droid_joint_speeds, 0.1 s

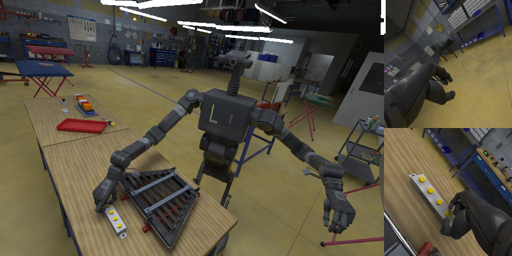R joints 40 22 -23 62 28 -58 7, 629 -281 870, 1 1 -100, 100 5 1, 15, tips 17 26 106, 17 67 107, 6 43 75, -10 40 66, -22 39 59. L joints -42 47 54 118 57 -48 8, 332 565 1042, 36 9 -93, -90 -24 -37, 23, tips 16 -28 125, 24 -65 126, 6 -65 125, -10 -40 66, -22 -39 60. Torso joints 392. Base. Camera 1014 218 1587, -84 -35 -43, -44 88 15

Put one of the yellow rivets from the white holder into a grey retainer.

[0.00, 0.00, 0.00, 0.00, 0.00, 0.00, 0.00, 0.92, 0.000, 0.000, 0.000, 0.000, 0.000, 0.000, 0.000, 0.000, 0.000, 0.000, 0.000, 0.000, 0.000, 0.000, 0.000, 0.00, 0.00, 0.00, 0.00, 0.00, 0.00, 0.00, 0.76, 0.000, 0.000, 0.000, 0.000, 0.000, 0.000, 0.000, 0.000, 0.000, 0.000, 0.000, 0.000, 0.000, 0.000, 0.000, 0.000, 0.000, 0.000, 0.00]
